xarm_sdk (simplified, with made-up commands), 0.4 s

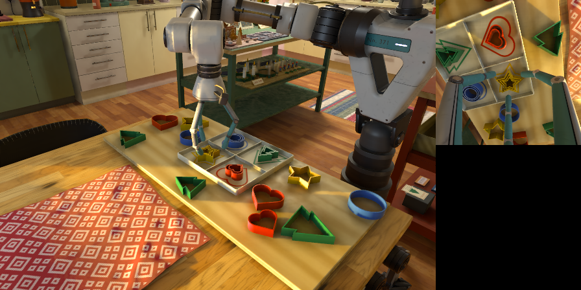R 514 -222 68, -2 -2 -100, 77 -64 0, 68, tips 0 -40 200, 34 20 199, -36 21 200. Base. Camera 946 400 503, -52 -70 -50, -80 59 1
arm.set_servo_cartesian([513.6, -221.7, 67.7, 179.8, 1.7, 50.0])
arm.set_gripper_position(332)
arm.move_thumb(0.0, -39.8, 199.9)
arm.move_index(34.3, 20.0, 199.4)
arm.move_middle(-36.5, 21.2, 199.6)
base.move(0.0, 0.0, 0.0)

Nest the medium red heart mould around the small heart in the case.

arm.set_servo_cartesian([531.4, -139.7, 75.6, 179.9, 1.2, 15.6])
arm.set_gripper_position(331)
arm.move_thumb(0.0, -40.6, 199.8)
arm.move_index(35.6, 20.2, 199.6)
arm.move_middle(-35.4, 21.0, 199.6)
